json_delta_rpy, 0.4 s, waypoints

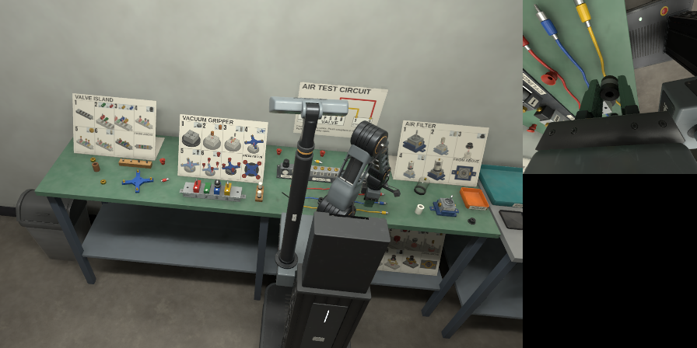R 290 -188 86, 0 0 -100, -100 10 0, 27. Base. Camera -927 255 1323, 73 3 -68, 9 -99 5

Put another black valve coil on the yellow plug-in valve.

{"arm": {"position": {"x": 42.0, "y": 59.1, "z": 62.5}, "rotation": {"roll": 0.0, "pitch": 0.2, "yaw": 14.2}, "grip": 0.19}}
